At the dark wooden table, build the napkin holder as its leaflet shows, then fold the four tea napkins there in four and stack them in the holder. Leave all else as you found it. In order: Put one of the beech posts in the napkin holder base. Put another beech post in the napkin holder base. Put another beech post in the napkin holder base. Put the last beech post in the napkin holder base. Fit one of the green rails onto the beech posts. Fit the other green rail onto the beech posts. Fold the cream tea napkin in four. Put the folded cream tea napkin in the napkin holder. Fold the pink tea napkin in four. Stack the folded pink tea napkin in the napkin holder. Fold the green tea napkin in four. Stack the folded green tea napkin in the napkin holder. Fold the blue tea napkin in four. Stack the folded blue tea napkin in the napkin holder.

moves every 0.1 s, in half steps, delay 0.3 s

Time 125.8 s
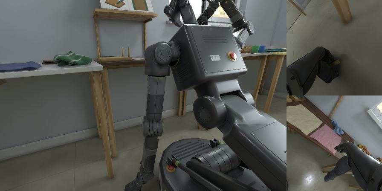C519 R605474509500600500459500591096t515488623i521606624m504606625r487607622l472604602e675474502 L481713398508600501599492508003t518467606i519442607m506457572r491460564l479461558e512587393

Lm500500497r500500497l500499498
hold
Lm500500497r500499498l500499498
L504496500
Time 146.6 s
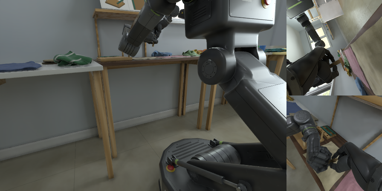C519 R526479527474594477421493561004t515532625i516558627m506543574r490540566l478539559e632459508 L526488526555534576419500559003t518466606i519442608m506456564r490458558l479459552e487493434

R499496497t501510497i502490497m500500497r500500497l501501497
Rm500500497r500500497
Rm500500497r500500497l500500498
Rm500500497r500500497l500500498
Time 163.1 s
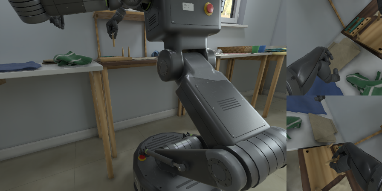C519 R452478499500600500407500536003t515533624i516557626m506545563r490543556l478542551e552440516 L389469462500600500524500403021t516478607i517428607m506456574r490460566l479461560e415462376

R457516440499492502500
R457520440500492500500
R465534451502494501500
R475548462502496501500
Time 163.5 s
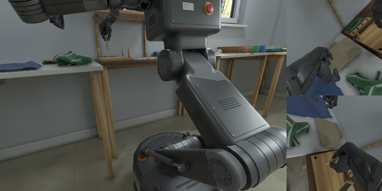C519 R444481488500600500405500531003t515533624i516557626m506545563r490543556l478542551e543436509 L389469462500600500524500403021t516478607i517428607m506456574r490460566l479461560e415461376

R490550481
R498540492499498502500e491536495
R502524501e496530500
R503510499
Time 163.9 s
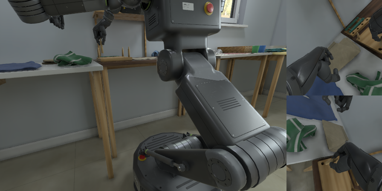C519 R437489479500600500404500527003t515533624i516557626m506545563r490543556l478542551e535439503 L389469462500600500524500403021t516478607i517428607m506456574r490460566l479461560e415461376

hold
hold
hold
Rt500510497
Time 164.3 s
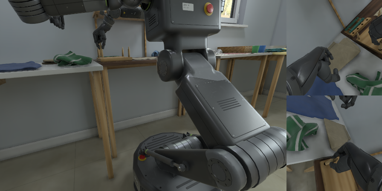C519 R437493479500600500404500527003t515533624i516557626m506545563r490543556l478542551e535444503 L389469462500600500524500403021t516478607i517428607m506456574r490460566l479461560e415461377

hold
hold
R503502499
R503504499
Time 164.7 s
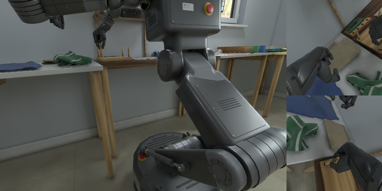C519 R437493479500600500404500527003t515533624i516557626m506545563r490543556l478542551e535444503 L389469462500600500524500403021t516478607i517428607m506456574r490460566l479461560e415461376

R503506499
R503504499
R503506499
R503506499
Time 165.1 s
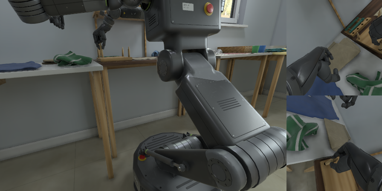C519 R437494479500600500404500527003t514533624i516557626m506545563r490543556l478542551e535445503 L389469462500600500524500403021t516478607i517428607m506456574r490460566l479461560e415461376

R503506499
R503504499
R503504499
R503506499
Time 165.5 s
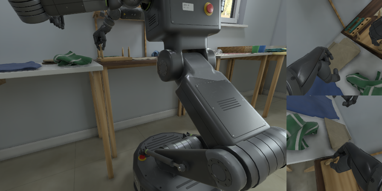C519 R437496479500600500404500527003t514533624i516557626m506545563r490543556l478542551e535445503 L389469462500600500524500403021t516478607i517428607m506456574r490460566l479461560e415461376

R503508499
R503498499t503509497
hold
hold
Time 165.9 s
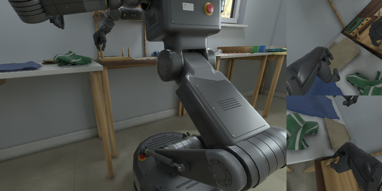C519 R437496479499600500404500527002t514533624i516557626m506545563r490543556l478542551e535446503 L389469462500600500524500403021t516478607i517428607m506456574r490460566l479461560e415461376

hold
hold
hold
Rt502511497
Rt503520493i503481492m500500501r500499501l500500501
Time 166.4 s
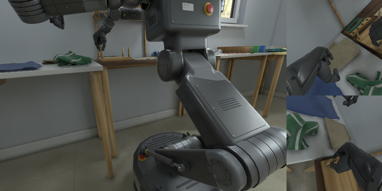C519 R437496479500600500404500527003t515533624i516557626m506545563r490543556l478542551e535446503 L389469462500600500524500403021t516478607i517428607m506456574r490460566l479461560e415461377

R503502499t505530487i506471486
R503504499t505532485i506469484r499500500
R503506499m500500499
R504510497r500501499l500500499
R504512497i506469483
R504514500
R504514500
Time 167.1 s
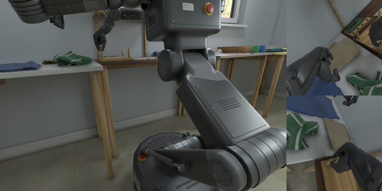C519 R437496479499600500404499527001t515535623i517557626m507545563r489543557l478542552e535446503 L389469462500600500524500403021t516478607i517428607m506456574r490460566l479461560e415461376

R504514500
R504516500
R504520500
R504522500
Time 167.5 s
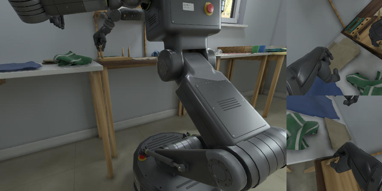C519 R436497479499600500404499527001t515535623i516557625m507545563r490543556l478542551e534446503 L389469462500600500524500403021t516478607i517428607m506456574r490460566l479461560e415461376

R504522500
R504520500
R504520500
R504520500
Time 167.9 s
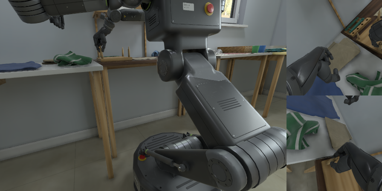C519 R436498479499600500404499527001t515535623i516557625m507545563r490543556l478542551e534447503 L389469462500600500524500403021t516478607i517428607m506456574r490460566l479461560e415461377

R504522500
R504522500
R504522500
R504520500
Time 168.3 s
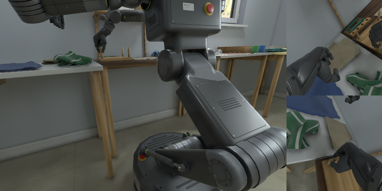C519 R436500479499600500404499527001t515535623i516557625m507545563r490543556l478542551e534448503 L389469462500600500524500403021t516478607i517428607m506456574r490460566l479461560e415462377

R504520500
R504522500
Rt504529486i506468482
hold
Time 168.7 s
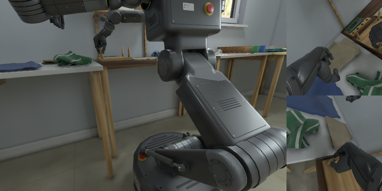C519 R436501479499600500404499527001t515535623i516557625m507545563r490543556l478542551e534448503 L389469462500600500524500403021t516478607i517428607m506456574r490460566l479461560e415462377

hold
R504518500t504527489i505471485
R506512501t503523491i504475488r500500499
R506508501t503520493i504478490
R504504500t503517495i503480492
R504502500t502516495i503482493
R504498500t502515496i503484494
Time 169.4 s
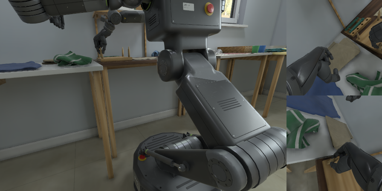C519 R436501479499600500404499527001t514534623i517556625m507545563r490543556l478542551e534448503 L389469462500600500524500403021t516478607i517428607m506456574r490460566l479461560e415462377

R504494500t502514496i503485494
R504492500
Rt502513496i502486495
hold
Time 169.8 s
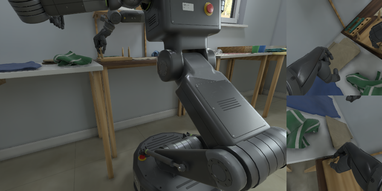C519 R437501479500600500404500527002t514533624i516556626m507545563r490543556l478542551e534448503 L389469462500600500524500403021t516478607i517428607m506456574r490460566l479461560e415461376

hold
R503494499
R503494499i502487495
hold
Rt501513496
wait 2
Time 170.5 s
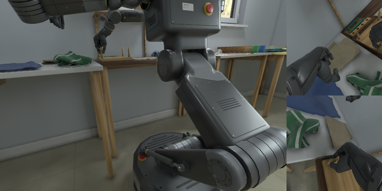C519 R437500479500600500404500527003t515533624i517556626m507545563r490543556l478542551e535448503 L389469462500600500524500403021t516478607i517428607m506456574r490460566l479461560e415461376

R503498499
R503500499
hold
hold
R503498499
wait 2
Rt501506498i501494498
Rt500499500i500499500
Ri500501500
Rt500499500i500502500
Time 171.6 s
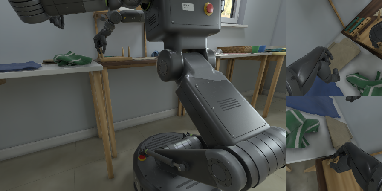C519 R437500479500600500404500527003t515532624i517557626m507545563r490543556l478542551e535448503 L389469462500600500524500403021t516478607i517428607m506456574r490460566l479461560e415461376

Rt500498500i500502500
Rt500497500i499503500
Rt500492500i499510500m500499504r500498504l501499503
Ri499511499
Rt501497500m500498505r500498507l501498506
Ri499503500m500500506l500499503
Rm500500506r500500504
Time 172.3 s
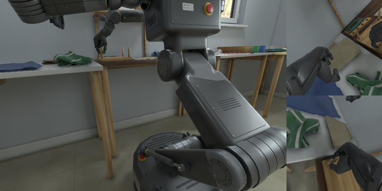C519 R437500479500600500404500527011t514527624i516562626m507544564r490542557l478541551e534448503 L389469462500600500524500403021t516478607i517428607m506456574r490460566l479461560e415461377

Rm500501505r500500502l500500502
Rr500500502
hold
Rr500500501l500500502
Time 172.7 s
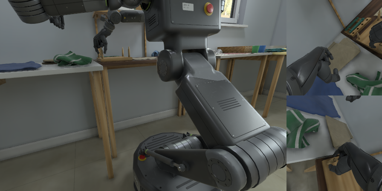C519 R437500479500600500404500527018t515524624i515570626m507543571r490541563l478540556e535448503 L389469462500600500524500403021t516478607i517428607m506456574r490460566l479461560e415461377

hold
Rl501500501
Li500500501
Lt501502504i500496506m500500504
Lt501511513i501486515m499495523
Lt502523517i502474516m498472544
Lt498529511i504473508m499448543
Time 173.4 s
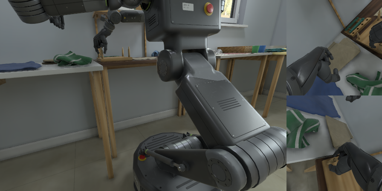C519 R437500479500600500404500527018t515524624i515570626m507544574r490541566l479539559e535448503 L389469462500600500524500403021t516478607i517428608m506456574r490460566l479461560e415461376

Lt498522503i506486502m500446525
Lt498511499i505494499m502467505
Lt499505499i503498500m502484500
Lm501494500
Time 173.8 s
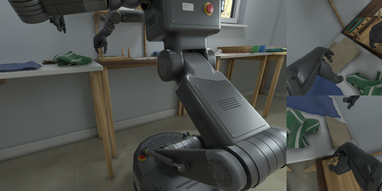C519 R437500479500600500404500527018t515524624i515570626m507544574r490541566l479539559e535448503 L389469462500600500524500403082t517505624i520398625m504418624r490460566l479461560e415461376

hold
hold
R504480497 Lt500495502i500505501m500506500
R504458497 Lt500489502i500511501m500511500
R505430498 Lt500488501i500510500m500511500
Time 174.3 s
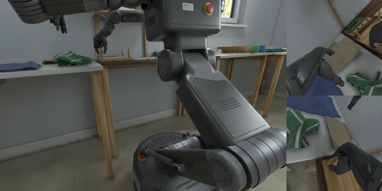C519 R437500479500600500404500527018t515524624i515570626m507544574r490541566l479539559e535448503 L389469462500600500524500403096t515513623i524396625m506394625r490460566l479461560e415461376

R510418503501502498500 Lt500488501m500511500
R530428521500506500500 Lt500493500i500507499m500512500
R550450541500510500500 Li500510500m500512500
R569468558500512500500 Lt500498498i500511500m500512500
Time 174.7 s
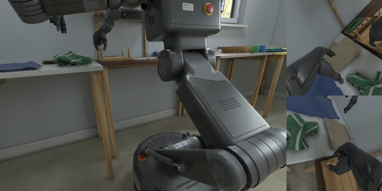C519 R437494479500600500404500527018t515524624i515570626m507544574r490541566l479539559e535444503 L389469462500600500524500403084t515504624i523407627m506404625r490460566l479461560e415461376

R574476561500514500500 Lt500492499i500511500m500512500
R574480561500514500500 Lt500489500i500511500m500505500
R574482561500514500500 Lt500489500i500505500m500506500
R575482559500512500500e568498539 Lt500489500i500504500
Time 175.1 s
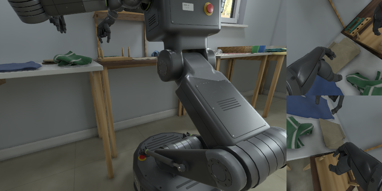C519 R445483485500600500405500532018t515524624i515570626m507544574r490541566l479539559e542438509 L389469462500600500524500403063t515496625i523418626m506419626r490460566l479461560e415461377

R578486558499512497500 Lt500498499i500503499m500503499l500500499
R580490557499514497500 Lt500495499i500505499m500505499r500500497l501500498
R583492557501516498500 L504498502t500497500i500501500m501500500r499500500l501500500
R582494554500516500500 L509504512t500498500m500501500
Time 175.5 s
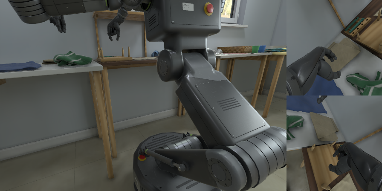C519 R458480497499600500409499540018t515524624i515570626m507544574r490541566l479539559e555436518 L389469462500600500524500403041t515483624i523427626m506427626r490460566l479461560e415462376

R583496552500514500500 L520510527t500494500i500502500m500502500r500499499l500499499
R583498552498514499500 L535516544500498500500t500500501i500499500m500499500r500500501l500499500
R584498550500514500500 L547518560500496500500t500500501r500500501l500500501
R584498550500514500500 L554520568500494500500
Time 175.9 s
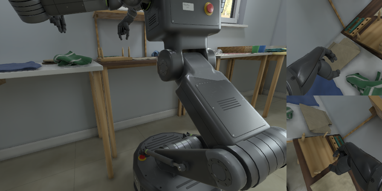C519 R473479508500600500413500549018t515524624i515570626m507544574r490541566l479539559e570435524 L389469463500600500524500403034t515479624i523430625m506430625r490460565l479461559e415461377

R582498549500514500500 L557520570500494500500
R581498551501516498500 L556518569502494501500
R582498549501516498500 L557516567502494501500
R585498549500514500500 L558518568502494501500
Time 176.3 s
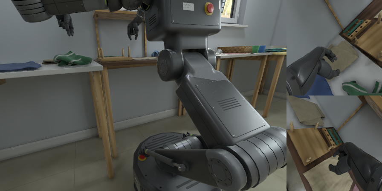C519 R489479518499600500418500557018t515524624i515570626m507544574r490541566l479539559e586436527 L396473473500600500526500404034t515478625i523429625m506429625r490460566l479461560e413461382

R585498544500512500500 L558518568500494500500
R572498535500510500500 L556518569500494500500
R556498523500508500500 L553516570500492500500
R530498512500506500500 L549516572500492500500
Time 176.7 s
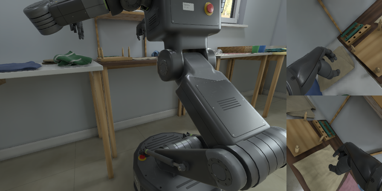C519 R504479528500600500424500565018t515524624i515570626m507544574r490541566l479539559e601437527 L407477486500600500530500405034t515478625i523429625m506429625r490460566l479461560e413469396

L548516574500492500500
R503498499 L546514578502494501500
L545514577502494501500
L544514579502492501500
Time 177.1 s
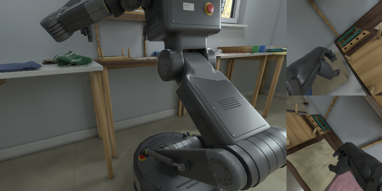C519 R515479533499600500428500569018t515524624i515570626m507544574r490541566l479539559e612438526 L416481500500600500535500406034t515478625i523429625m506429625r490460566l479461560e415474411

L544514579500492500500
L541516579500492500500
L538518577500492500500
L530524578502494501500
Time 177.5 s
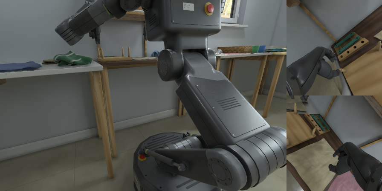C519 R515479533500600500428500569018t515524624i515570626m507544574r490541566l479539559e612438526 L424484515500600500539500408034t515478625i523429625m506429625r490460566l479461560e420477427

L522532576502496501500
L513542573
L506546572
L501540560
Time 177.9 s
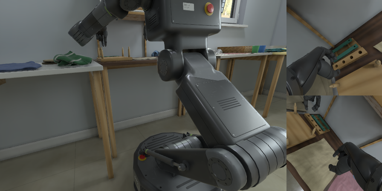C519 R515479533500600500428500569018t515524624i515570626m507544574r490541566l479539559e612438526 L431488530500600500544500410034t515478625i523429625m506429625r490460566l479461560e427478441

L499530543
L500516521
hold
L501498498
